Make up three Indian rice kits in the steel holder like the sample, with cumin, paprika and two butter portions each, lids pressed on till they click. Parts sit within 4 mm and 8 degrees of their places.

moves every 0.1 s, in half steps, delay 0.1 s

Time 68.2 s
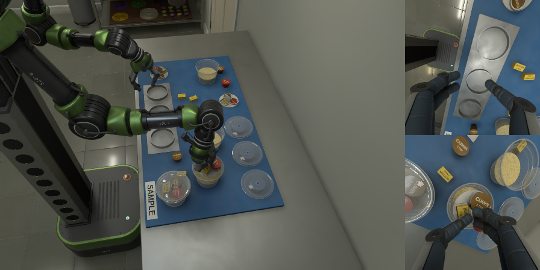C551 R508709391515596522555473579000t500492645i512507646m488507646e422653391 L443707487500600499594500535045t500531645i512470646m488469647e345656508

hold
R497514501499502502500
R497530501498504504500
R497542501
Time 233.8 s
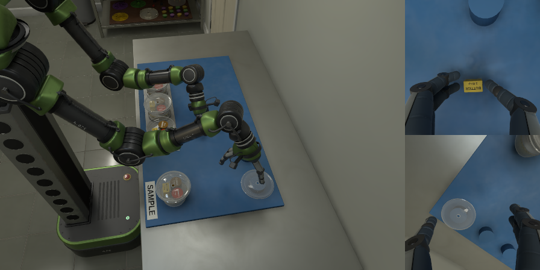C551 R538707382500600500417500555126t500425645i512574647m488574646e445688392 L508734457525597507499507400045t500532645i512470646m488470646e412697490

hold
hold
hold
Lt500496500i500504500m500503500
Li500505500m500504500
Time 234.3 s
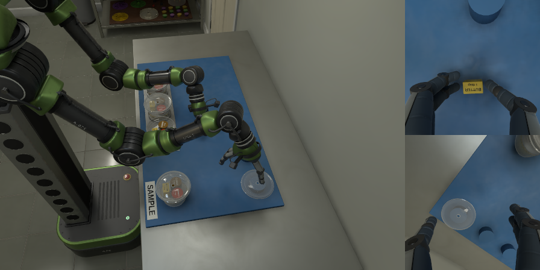C551 R538707382500600500417500555126t500425645i512574647m488574646e445688392 L508735457525597507499507400044t500532645i512470646m488470646e411697490

Lt500496500
Lt500496500i500505500m500504500
Lt500496500i500505500m500504500
Lt500496500
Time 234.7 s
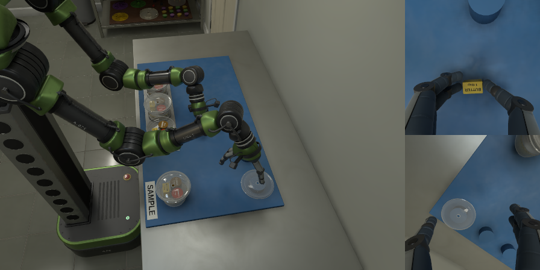C551 R538707382500600500417500555126t500425645i512574647m488574646e445688392 L508735457525597507499507400034t500526645i512475646m488475646e411697490

Lt500499500i500501500m500501500
Lt500496499i500502499m500503499
hold
Lt500495498i500503499m500505499
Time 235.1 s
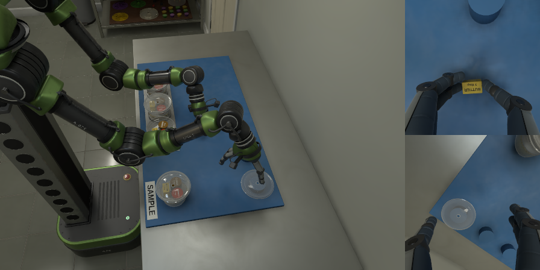C551 R538707382500600500417500555126t500425645i512574647m488574646e445688392 L508735457525597507499507400030t500525645i512479646m488476646e411697490

L497494501t500496499
L496478500
L490458498
L468428489
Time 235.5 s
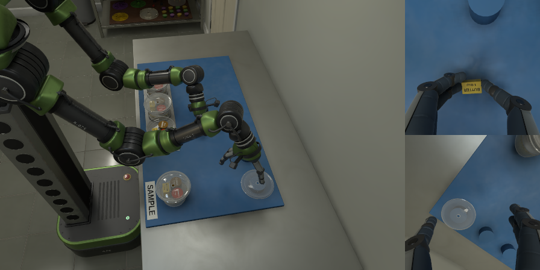C551 R538707382500600500417500555126t500425645i512574647m488574646e445688392 L507733457525597507499507400028t500523645i512481645m488475646e411697490

L441406481m500506499
L408398470503498499500
L383404462
L365420454
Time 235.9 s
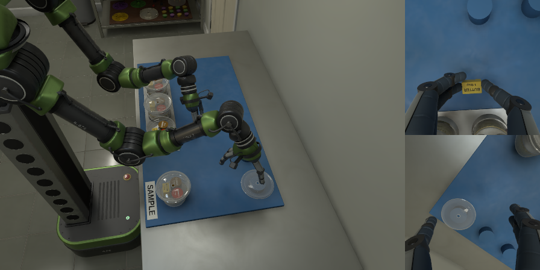C551 R538707382500600500417500555126t500425645i512574647m488574646e445688392 L498719453526596507499508400028t500523645i512481645m488476646e409698489

L355436451504500502500
L349452449
L351468450
L364490456
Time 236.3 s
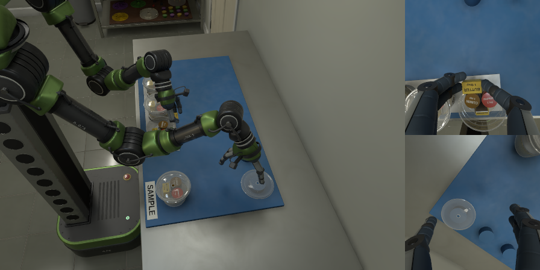C551 R538707382500600500417500555126t500425645i512574647m488574646e445688392 L476709445526596509499510400028t500523645i512481645m488476646e398702487

L385510463502498501500
L421522476
L456526486
L482520496
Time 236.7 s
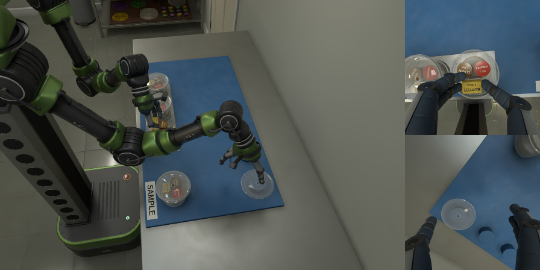C551 R537707382500600500417500555126t500425645i512574647m488574646e445688392 L458710439526596510500511401028t500523645i512481645m488476646e386705489

L494514499
hold
hold
L497500501
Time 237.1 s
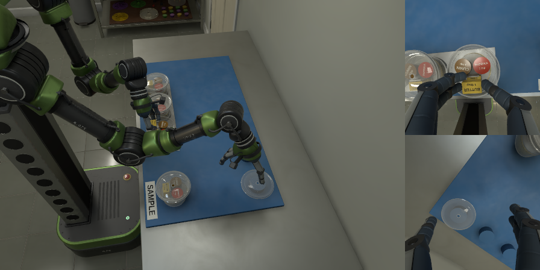C551 R538707382500600500417500555126t500425645i512574647m488574646e445688392 L457713439525596510500511401028t500523645i512481645m488476646e384706490

hold
hold
L497516501499502502500
L497530501
L497538501
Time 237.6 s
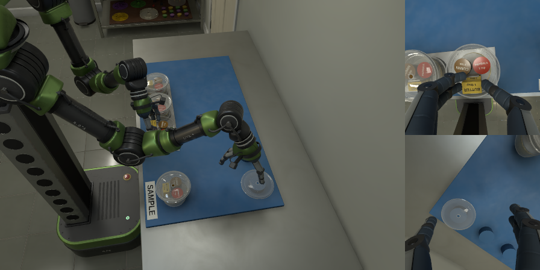C551 R538707382500600500417500555126t500425645i512574647m488574646e445688392 L457714439525596510500510401028t500523645i512481645m488476646e384706490

L499536502
L499528502
L499520502
hold
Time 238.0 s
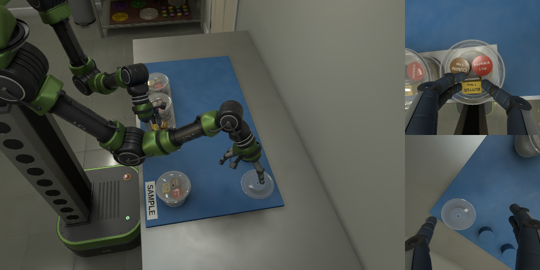C551 R538707382500600500417500555126t500425645i512574647m488574646e445688392 L457719439524597510499510401028t500523645i512481645m488476646e381706492

hold
hold
hold
R514506504500494500500 Lt500498500m500503499
R534518507500486500500 Lt500501500m500501500
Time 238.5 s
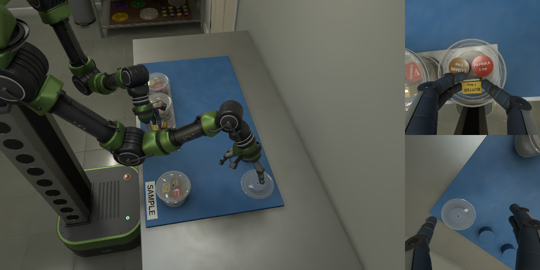C551 R538707382500600500417500555126t500425645i512574647m488574646e445688392 L457720439524597510499510401028t500523645i512481645m488476646e381706492

R566542511500476500500 Lt500502500i500498500m500498500
R589564513500468500500 Lt500503500i500497500m500497500
R586580514501468498500 Lt500503500i500496500m500496500
R570584511501472498500 Li500496500
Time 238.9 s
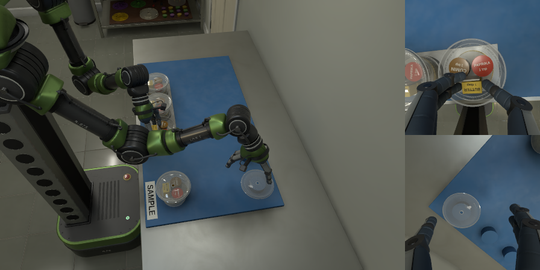C551 R546712384499600500411499546126t500425645i512574647m488574646e449685392 L457720439524596510499510401032t500526645i512480645m488474647e381706492

R542570509 Lt500502500i500495501m500499500
R520548505 L496496500
R505528503499496497500 L496476500i500496501
R499514502 L496454503
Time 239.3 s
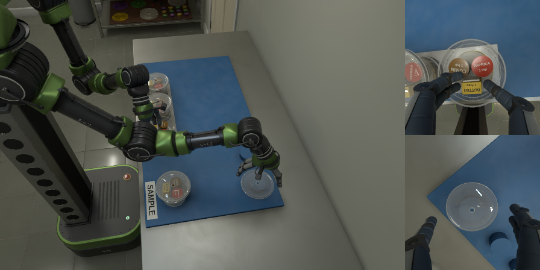C551 R556724385499600500406499535126t500425645i512574647m488574646e454681391 L457720439524597510499510401038t500528645i512475646m488472647e381706492

L499434517498498499500t500501500
L499428530496494498500
R497500501 L498438541496492500500
L498456541496492500500
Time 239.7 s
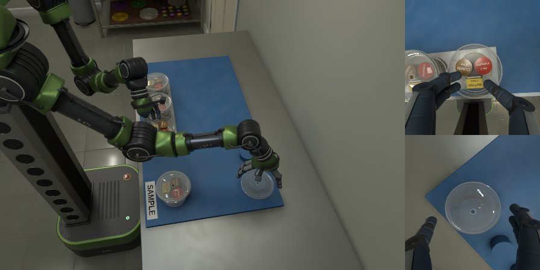C551 R556726385500600500406500534126t500425645i512574647m488574646e453681391 L457712440525596509500509400040t500529645i512472646m488472647e384706491

L497476530
L497490516498496499500
hold
hold
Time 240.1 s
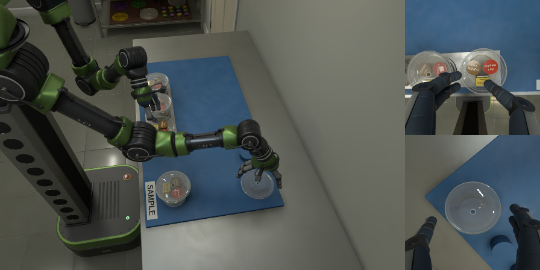C551 R556726385500600500406500534126t500425645i512574647m488574646e453681391 L457706446524597508504507400040t500529645i512472646m488472647e385706491

hold
R497512501
R496524498
R496530498
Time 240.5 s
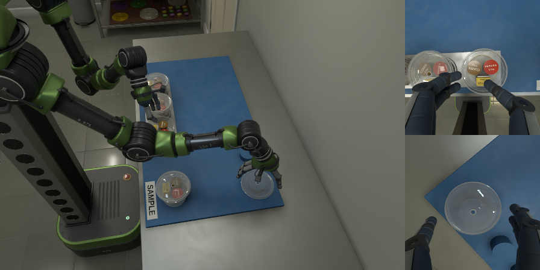C551 R556727385500600500406500534126t500425645i512574647m488574646e453681391 L457706446525597508504507400040t500529645i512472646m488472647e384706492

R496528498
R497522501
R497514501
R497506501
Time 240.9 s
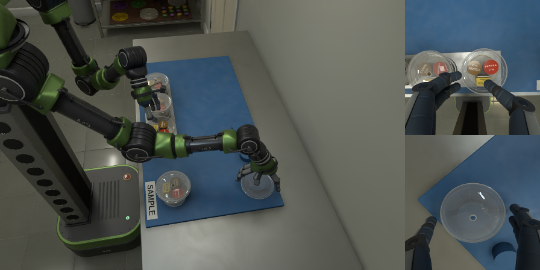C551 R556732385500600500406500534126t500425645i512574647m488574646e452682391 L457706446525597508504507400040t500529645i512472646m488472647e384706492

R497502501
hold
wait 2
Rt500505500i500496500m500495500
Rt500512500i500488500m500488500
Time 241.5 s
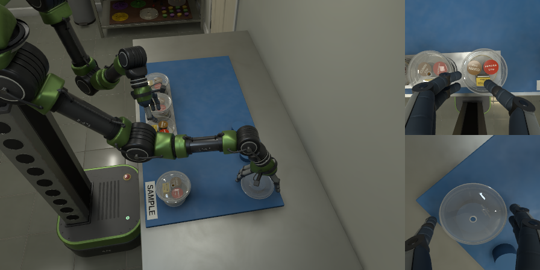C551 R556733385500600500406500534126t500425645i512574647m488574646e452682391 L457706446525597508504507400040t500529645i512472646m488472647e384706492

Rt500504502i500497501m500497501
Rt500502500i500499500m500499500
Rt500504501i500499500m500498500
Rt500510501i500493501m500493501
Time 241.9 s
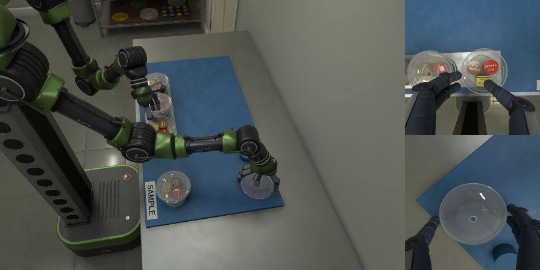C551 R556733385500600500406500534120t500432646i512569647m488568647e452682391 L457706446525597508504507400040t500529645i512472646m488472647e384706492

Rt500513502i500490502m500490502
Rm500489502
Rt500512502i500490502m500488502
R497496501
R495492502 L497498505
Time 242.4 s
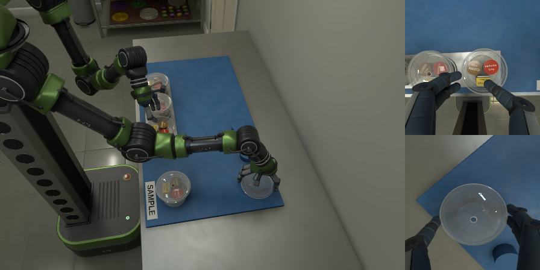C551 R556733385500600500406500534115t500434646i512567647m488567647e452682391 L457706446525597508504507400040t500529645i512472646m488472647e384706492

R485482508 L498494523498496499500
R466470520 L499490548494490499500
R435456540 L499482590487480498500
R400446561 L498478630484470497500
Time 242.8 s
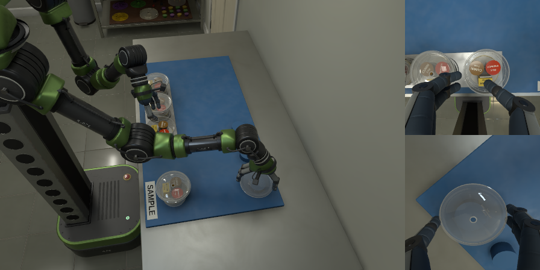C551 R554731385500600500406500534115t500434646i512566647m488566646e451683392 L457706448524597508506506400040t500529645i512472646m488472647e384706493

R373444577 L498478658479464497500
R359446584 L498482667479462497500
R353452586 L499494657481464498500
R351458586 L498508636483470499500
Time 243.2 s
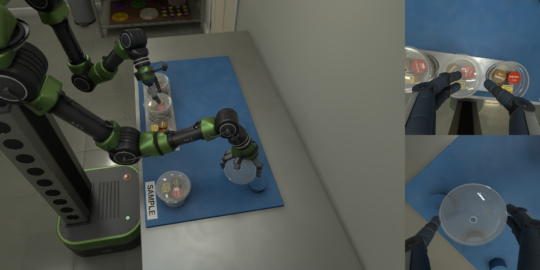C551 R537723396501600500406501534115t500434646i512566647m488566646e437693395 L458703471525597501523495403040t500529645i512472646m488472647e376707499

R351462586 L499520597489478499500
R351464586 L499526559494486499500
R349466586 L498520528
R349470586
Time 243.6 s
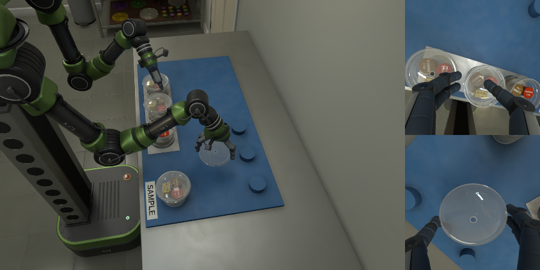C551 R513716410501600500406501534115t500434646i512566647m488566646e421701399 L458705489525597497537487408040t500529645i512472646m488472647e370707500

R348474587 L498504504
R348478587
R350482588
R353486586
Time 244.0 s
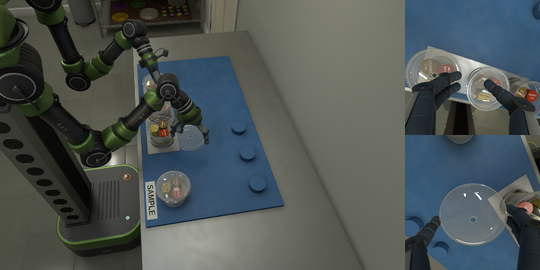C551 R489712424501600500406501534115t500434646i512566647m488566646e407705400 L458706490526597497538487408040t500529645i512472646m488472647e369707500

R367498576
R386508563
R422518543
R455522525501502503500
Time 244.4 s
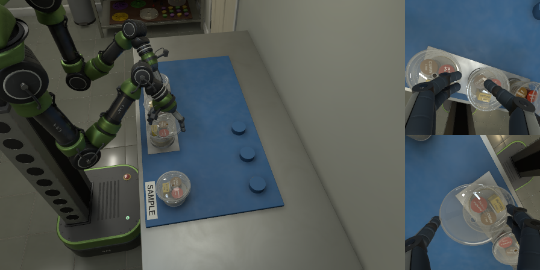C551 R468711437501600500406501534115t500434646i512566647m488566646e397707399 L458706490526597497538487408040t500529645i512472646m488472647e369707500

R481520511
R492514503
R497508501
hold
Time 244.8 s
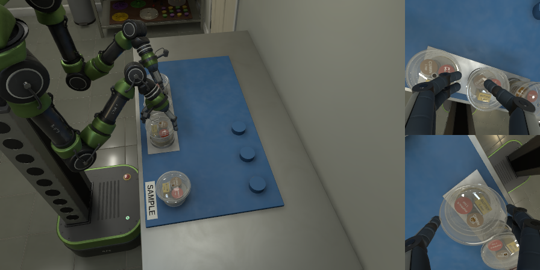C551 R462714440500600500406500535115t500434646i512566647m488566646e394707397 L458707490526597497538487408040t500529645i512472646m488472647e369707500

hold
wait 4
R499500497 L499500497
hold
hold
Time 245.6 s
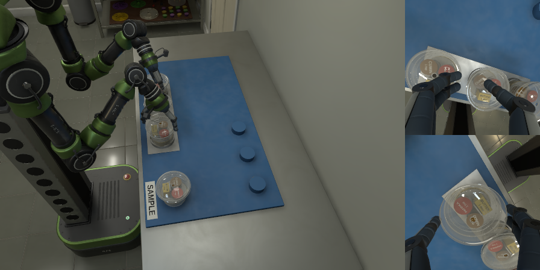C551 R462715440500600500406500535115t500434646i512566647m488566646e394707397 L458707490526597497538487408040t500529645i512472646m488472647e369707500

hold
R497508496500498500500
R497518496
R497522496
